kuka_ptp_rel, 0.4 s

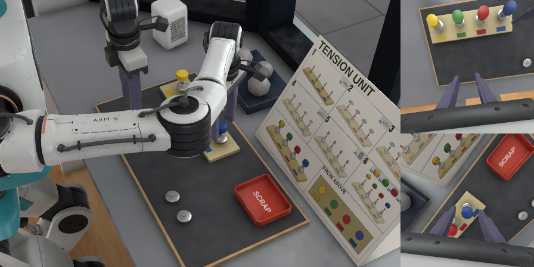R joints 91 15 -99 76 -87 82 -69, 520 -57 83, 0 0 -100, -78 -62 0, 62. L joints 97 26 -97 120 -86 83 -78, 336 57 124, 0 -1 -100, 14 -99 1, 42. Torso joints 289. Base. Camera 164 -927 1066, 22 64 -73, 95 -32 1

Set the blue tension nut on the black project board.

R: PTP_REL {A1 1.25, A2 -0.51, A3 -1.77, A4 -0.69, A5 1.94, A6 -0.68, A7 50.92}
L: PTP_REL {A1 -0.12, A2 0.03, A3 0.23, A4 -0.01, A5 0.00, A6 0.21, A7 -0.01}
